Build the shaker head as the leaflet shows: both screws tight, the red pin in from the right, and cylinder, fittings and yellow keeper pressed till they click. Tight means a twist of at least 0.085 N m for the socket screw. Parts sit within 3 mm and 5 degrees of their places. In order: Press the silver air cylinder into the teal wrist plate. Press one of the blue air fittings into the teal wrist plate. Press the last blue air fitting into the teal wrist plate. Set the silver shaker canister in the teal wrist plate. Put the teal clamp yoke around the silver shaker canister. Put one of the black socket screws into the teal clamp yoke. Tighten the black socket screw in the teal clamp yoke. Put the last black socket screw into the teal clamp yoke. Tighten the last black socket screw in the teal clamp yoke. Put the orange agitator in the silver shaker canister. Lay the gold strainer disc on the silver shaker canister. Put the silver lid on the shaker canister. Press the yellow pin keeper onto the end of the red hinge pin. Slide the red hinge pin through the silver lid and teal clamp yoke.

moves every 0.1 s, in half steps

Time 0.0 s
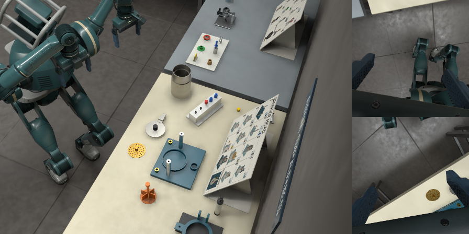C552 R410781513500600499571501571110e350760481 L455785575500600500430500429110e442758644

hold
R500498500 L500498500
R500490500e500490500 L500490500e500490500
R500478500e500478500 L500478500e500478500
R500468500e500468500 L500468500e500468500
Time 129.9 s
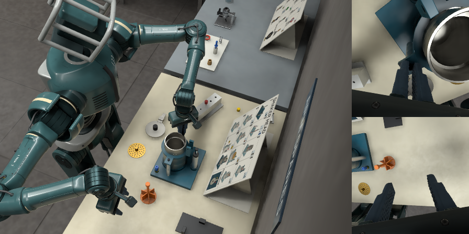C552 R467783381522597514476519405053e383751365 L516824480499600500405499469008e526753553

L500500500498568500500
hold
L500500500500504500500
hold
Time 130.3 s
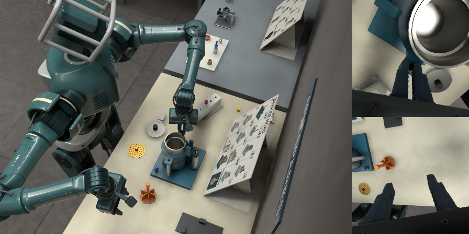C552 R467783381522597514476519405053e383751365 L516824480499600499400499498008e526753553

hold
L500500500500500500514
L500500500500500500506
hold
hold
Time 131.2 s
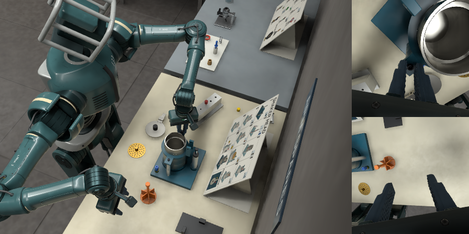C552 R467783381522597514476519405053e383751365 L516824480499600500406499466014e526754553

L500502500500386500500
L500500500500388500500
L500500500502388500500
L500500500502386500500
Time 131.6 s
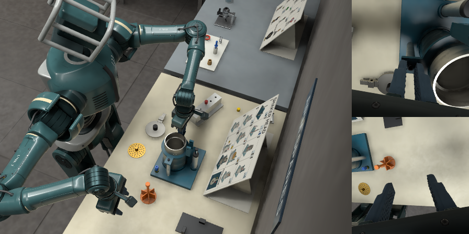C552 R467783381522597514476519405053e383751365 L516824480499600500462499407014e526754553

L500500500500386500500e500500502
L500500500500388498500
L500498500502388500500
L500500500502386500500
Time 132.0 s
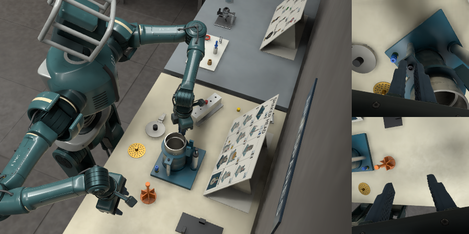C552 R467783381522597514476519405053e383751365 L516824480499600500543500410014e526754553

L502500500500386500500e500500500
L500500500500388500500
L500500500500388500500
L500500500502388500500
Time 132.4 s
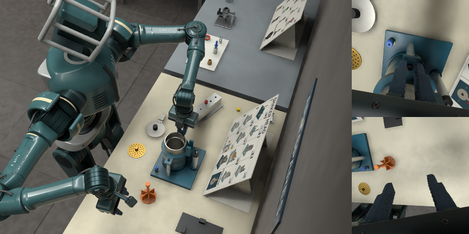C552 R467783381522597514476519405053e383751365 L516824480499600500596501472014e526755554

L500500500502386500500e500500496
L500500500500386498500
L500500500500388498500
L498500500500388500500
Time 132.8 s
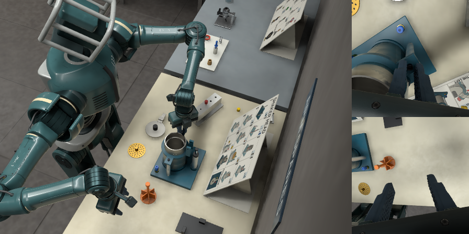C552 R467783381522597514476519405053e383751365 L516824480500600500590500544014e526756554

L500500500500386500500
L500500500502388500500e500502498
L500500500502388500500
L500500500500388500500
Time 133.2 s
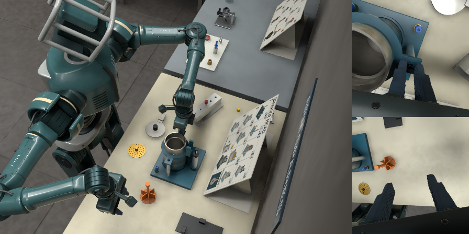C552 R467783381522597514476519405053e383751365 L516824480499600500518500598014e526757554

L500500500500386500500
L500500500502386500500e500502498
L500500500502386500500
L500500500500388500500
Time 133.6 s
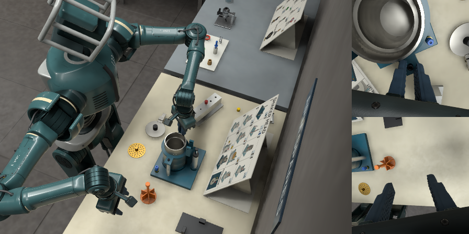C552 R467783381522597514476519405053e383751365 L516824480499600500439499579014e526758554

L500500500500396500500e500504502
L500500500500434500500
L500500500500474500500
hold
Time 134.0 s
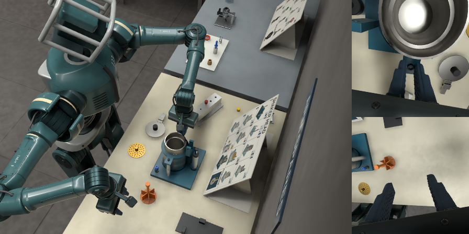C552 R467783381521597514476519405053e383751365 L516824480499600499408499539014e526758554

hold
L500500500502502500486
hold
hold
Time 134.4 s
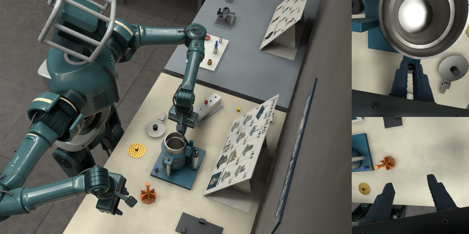C552 R467783381522597514476519405053e383751365 L516824480499600500408499539009e526758554

L500500498
L500500498498508500500
L500500498498546500500
L500500498500588500500
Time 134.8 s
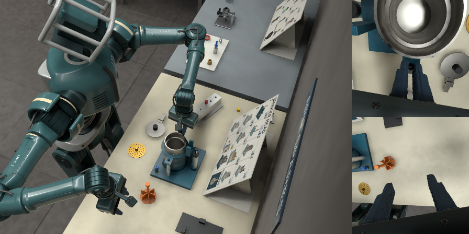C552 R467783381522597514476519405053e383751365 L516824480499600500411499545009e526758554

L500500500500608500500e500492496
L500500500498612500500
L500500500498614500500
L498500500500614500500
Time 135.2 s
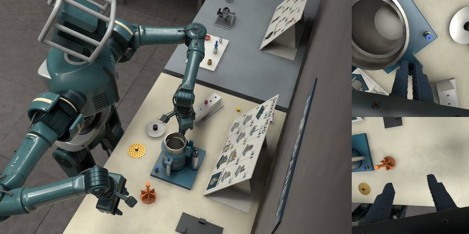C552 R467783381522597514476519405053e383751365 L516824480499600500480500598009e526757554

L498500500500612500500e500492496
L498500500500612502500
L500500500500614502500
L500500500498614502500
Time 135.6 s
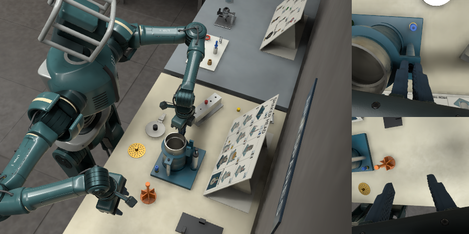C552 R467783381522597514476519405053e383751365 L516824480499600500559500581009e526756553

L500500502498612500500
L500500502498612500500e500490498
L500500502500612500500
L500500502500612500500
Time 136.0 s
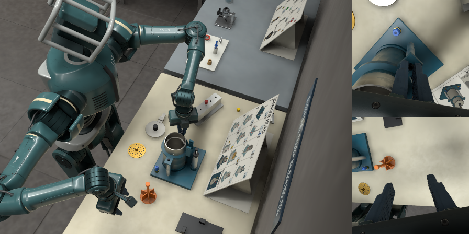C552 R467783381522597514476519405053e383751365 L516824480499600499599501511009e526755553

L500500502500614500500
L500500502500614500500
L502500502500612500500
L502500502500612500500e500490502
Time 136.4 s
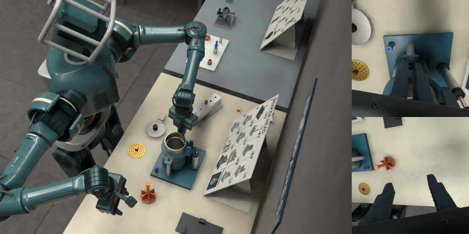C552 R467783381522597514476519405053e383751365 L516824480499600500574500433009e526755553

L502500502500612500500
L502500500500614500500
L502500500500614500500
L502500500498612500500
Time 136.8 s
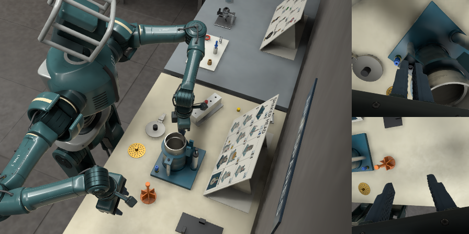C552 R467783381522597514476519405053e383751365 L516824480499600500500500400009e526754553

L502500500498612500500
L502500500498614500500e500490502
L502500500500614500500
L502500500500612500500
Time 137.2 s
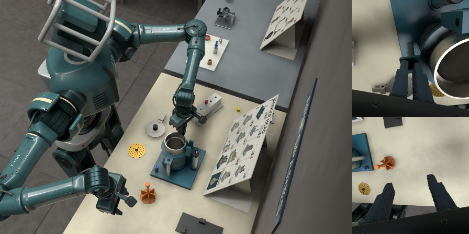C552 R467783381522597514476519405053e383751365 L516824480499600500426499433009e526753553

L502500500498612500500
L502500500498606500500
L500500500500566500500
L500500500500524500500
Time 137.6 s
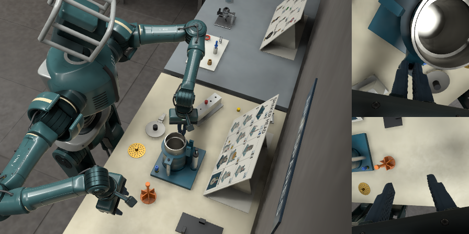C552 R467783381522597514476519405053e383751365 L516824480499600500400499496009e526753553

hold
hold
L500500500500500500514
L500500500500500500505
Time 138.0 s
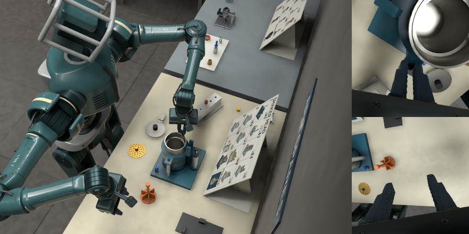C552 R467783381522597514476519405053e383751365 L516824480499600500400499498015e526753553

L500500500500494500500
L500500500500456500500
L500500500500416500500
L500500500502398500500e500498500
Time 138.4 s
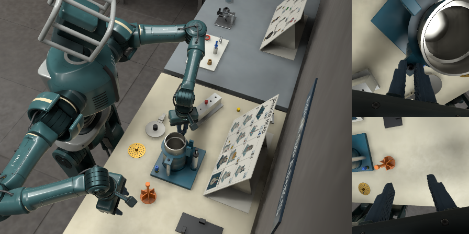C552 R467783381522597514476519405053e383751365 L516824480499600499403499476014e526754554

L500500500502394500500
L500500498500394500500
L500500500500394500500
L500500500502394500500
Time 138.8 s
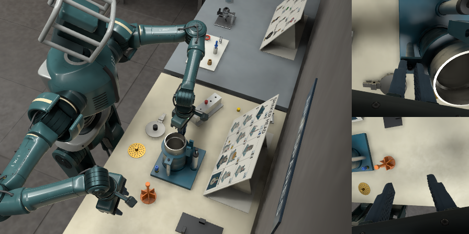C552 R467783381522597514476519405053e383751365 L516824480499600499456499410014e526754554

L500500500502394500500e500496498
L500500500500394500500
L500500500500394498500
L500500500502394500500
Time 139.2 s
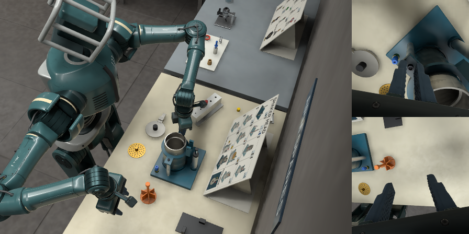C552 R467783381522597514476519405053e383751365 L516824480499600499533500406014e526754553

L500500500500394500500
L500500500500394500500
L500500500500394500500e500500498
L500500500502392500500
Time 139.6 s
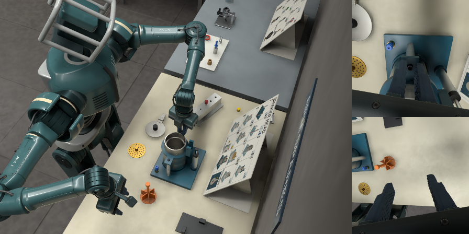C552 R467783381522597514476519405053e383751365 L516824480499600499590500457014e526755554

L500500500502394500500
L500500500500394500500
L500500500500394500500
L500500500502394500500e500498496
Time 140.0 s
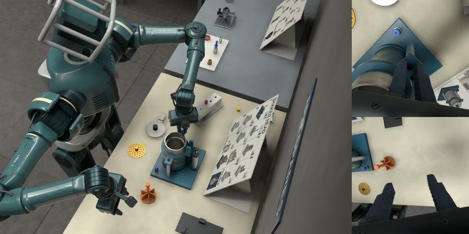C552 R467783381522597514476519405053e383751365 L516824480499600500594501533014e526756554

L500500500502394500500
L500500500500394498500
L500500500500400498500
L500500500500436500500
